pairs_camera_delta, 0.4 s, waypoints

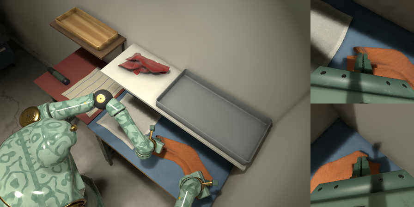R 254 387 1103, 54 22 81, 32 84 -44, 2. L 17 197 1213, 32 -3 95, 88 38 -29, 3. Base. Camera 1960, 5 -54 -84

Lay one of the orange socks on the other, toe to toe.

R: position x=-4 y=+14 z=+10 rotation rx=-0.1 ry=-0.3 rz=+0.1 grip=+15 | L: position x=-7 y=+14 z=+12 rotation rx=-0.1 ry=-0.3 rz=+0.0 grip=+15 | base forward=+0 left=+0 turn_left=+0.0
